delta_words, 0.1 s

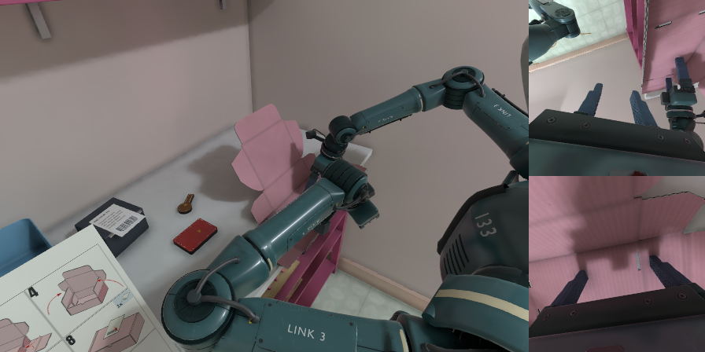R 153 562 743, -24 96 16, 56 0 83, 110. L 205 465 502, 36 79 50, -47 -30 83, 50. Base. Camera 1359, -1 58 81, 100 2 0

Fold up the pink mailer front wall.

R right 4 down 13 near 2 tipnear 1 tipright 1 open 1 L left 14 down 19 near 22 tipnear 1 ccw 9 tipright 10 B500500500
